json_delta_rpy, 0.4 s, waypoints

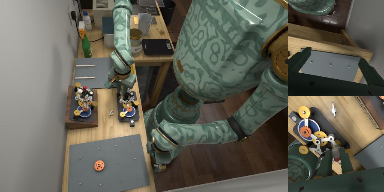R 379 -29 101, 1 1 -100, 83 -55 0, 19. L 298 278 92, 0 1 -100, 9 100 1, 110. Base. Camera 449 394 731, -22 -50 -84, -97 23 12

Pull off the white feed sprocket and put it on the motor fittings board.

{"right": {"position": {"x": 5.5, "y": -46.6, "z": 2.4}, "rotation": {"roll": 0.0, "pitch": 0.0, "yaw": -16.3}, "grip": 0.08}, "left": {"position": {"x": -0.1, "y": -0.1, "z": 0.3}}}
